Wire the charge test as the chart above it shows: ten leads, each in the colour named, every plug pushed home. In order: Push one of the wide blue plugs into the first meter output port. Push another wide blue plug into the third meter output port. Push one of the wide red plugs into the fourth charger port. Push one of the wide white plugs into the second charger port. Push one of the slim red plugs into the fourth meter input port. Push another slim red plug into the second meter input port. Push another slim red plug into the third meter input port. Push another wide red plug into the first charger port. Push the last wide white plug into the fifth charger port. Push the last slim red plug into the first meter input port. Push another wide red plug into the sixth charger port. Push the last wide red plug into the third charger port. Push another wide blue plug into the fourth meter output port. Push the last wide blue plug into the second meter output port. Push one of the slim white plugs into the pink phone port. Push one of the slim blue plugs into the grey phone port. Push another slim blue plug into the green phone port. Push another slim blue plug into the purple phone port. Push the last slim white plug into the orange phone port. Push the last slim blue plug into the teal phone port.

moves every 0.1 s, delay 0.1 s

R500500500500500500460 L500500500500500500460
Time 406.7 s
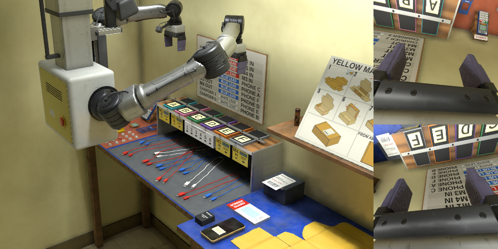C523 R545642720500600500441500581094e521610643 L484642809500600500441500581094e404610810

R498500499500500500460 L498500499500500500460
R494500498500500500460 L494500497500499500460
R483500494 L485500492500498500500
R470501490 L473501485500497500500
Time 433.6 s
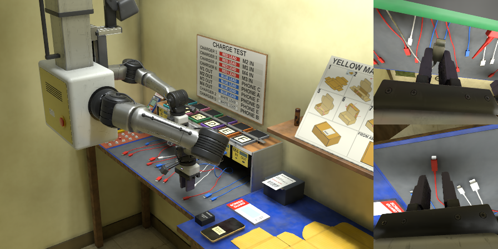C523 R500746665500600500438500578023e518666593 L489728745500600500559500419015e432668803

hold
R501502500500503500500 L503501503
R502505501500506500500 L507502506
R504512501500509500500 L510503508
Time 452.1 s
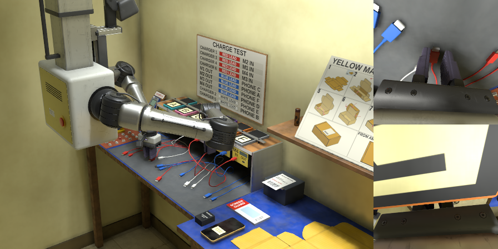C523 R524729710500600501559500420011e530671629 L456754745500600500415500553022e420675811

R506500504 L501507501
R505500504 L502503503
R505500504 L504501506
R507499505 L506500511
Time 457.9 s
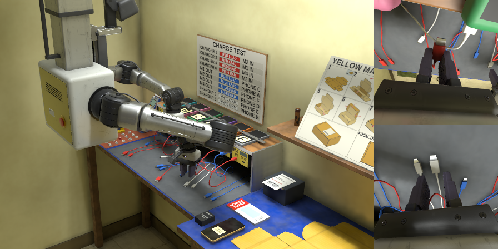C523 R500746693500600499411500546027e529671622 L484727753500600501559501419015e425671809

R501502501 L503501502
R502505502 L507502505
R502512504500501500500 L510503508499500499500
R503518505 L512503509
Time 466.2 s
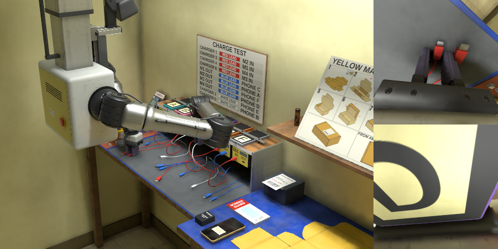C523 R513729732500600500559500419015e528680652 L434758762500600500414500552023e394675823

hold
hold
R500500500500500500512 L500500500500500500477
hold
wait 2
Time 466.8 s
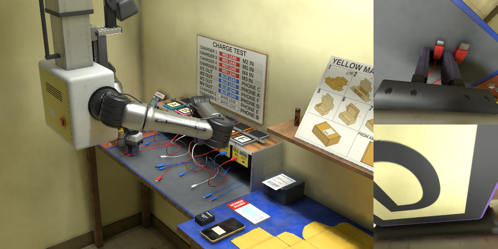C523 R513729732500600500559500419015e528680652 L434758763500600500414500552020e394675823

hold
hold
hold
R501495501 L500497500
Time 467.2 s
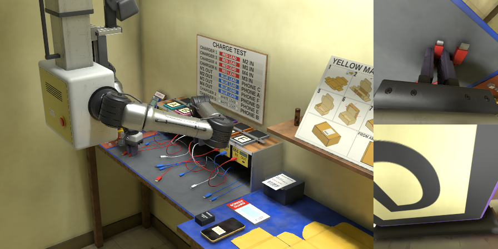C523 R513729732500600500559500419027e528680652 L434758763500600500414500552011e394675823

R501489500 L500492500
R498481499 L500479501500497500500
R494475496500498500500 L499465502500492500500
R485479489500489500500 L498455503500480500500
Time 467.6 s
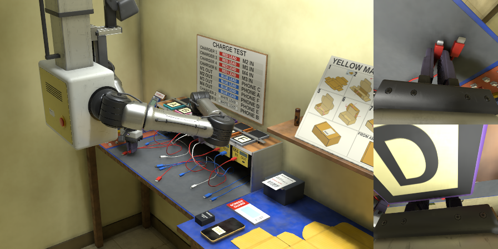C523 R513723732500600500560500420027e529678652 L434751763500600500413500549011e393672824

R474490481500478500500 L496452505500466500500e484476507
R465498476500464500500 L494453507500456500500
R460500474499452500500 L493456510500450501500
R459500473499446500500 L493469512499448501500
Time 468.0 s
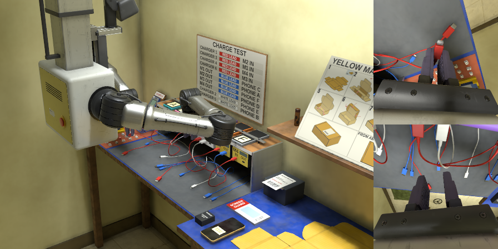C523 R498718722501600500592499460027e530675646 L432728766500600500401500487011e383661828

R459500473500444501500 L494483513500448500500e477495504
R459501472500443501500 L499493516500448500500e481498502
R459500473499443500500 L507498522500448500500e485499501
R463500476499444500500 L517500529500449500500
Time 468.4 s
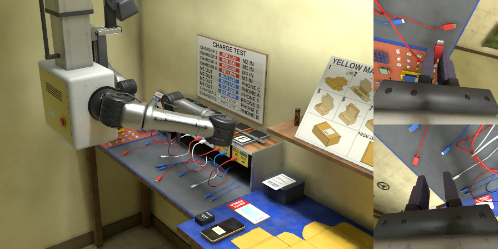C523 R483718711501600500594499533027e530674644 L431724772500600500432500427011e376660829

R468501480500443501500e500495507 L525500535500448500500
R478503487500443501500e501493507 L530502537500448500500
R489506494500443500500 L532503537500449500500
R496516499500444500500 L531505531500452500500
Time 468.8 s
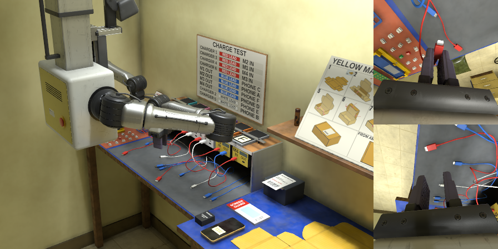C523 R471719703500600501536499593027e530672647 L442724787500600499504499400011e373661829

R498528502499444500500 L526507524501457500500e515504498
R498538502499444500500 L517507514501469500500e510503499
R499542501500444501500 L510505507501483499500e506503499
R499540500500447501500 L504503503500493499500e504501499
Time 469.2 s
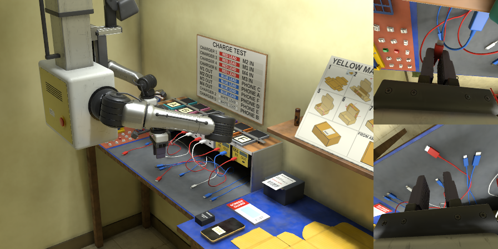C523 R470735704500600500445500583027e529676649 L452727797500600500558500419011e379663828

R500535500500452500500 L501501500500498500500
R500524501500465500500
R500513500500481500500e500498505
R500505499501492500500 L500500500
